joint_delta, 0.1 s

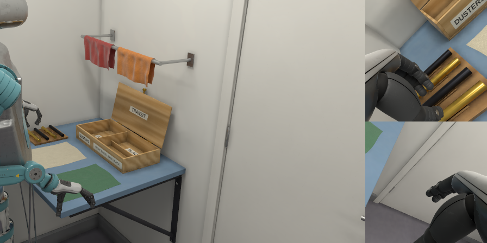R joints -40 -1 -9 126 -22 -38 20, 260 -194 852, 17 -2 -99, 98 -10 17, 96, tips 15 -12 123, 21 106 124, 4 106 125. L joints -66 61 29 101 43 -12 30, 250 568 886, 7 2 -100, -97 -22 -7, 30, tips 15 -25 124, 21 -69 125, 4 -69 125. Torso joints 425. Base. Camera -52 -1382 1675, 49 80 -36, 87 -49 9

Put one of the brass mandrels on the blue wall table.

L529509462477500509502501t500501500i500500500m500500500 B500500500
